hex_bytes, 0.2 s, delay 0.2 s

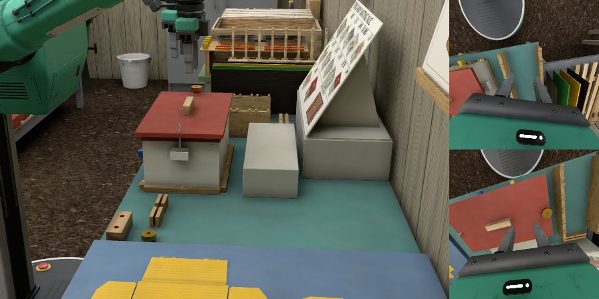R -82 328 1403, 0 100 -1, 17 1 99, 40. L -129 343 1643, 0 100 0, 41 1 91, 43. Base. Camera 1344, 0 36 93, 100 0 0

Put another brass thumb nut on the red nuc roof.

7AE57087680F8068EF9908008008008008008009BD800800800
